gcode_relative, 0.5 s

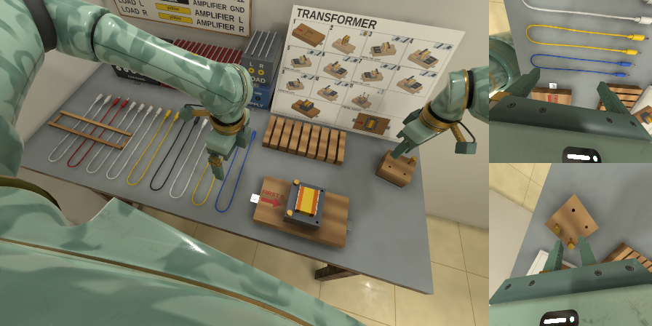R 611 -208 68, 0 0 -100, -80 60 0, 30. L 382 185 106, 0 0 -100, 100 1 0, 110. Base. Head 25 60. Camera 128 29 575, 46 22 -86, 43 -90 0

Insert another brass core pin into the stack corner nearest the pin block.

T1 G91 G1 X-0.9 Y0.3 Z0.1 A0.0 B0.0 C0.0 S0.8
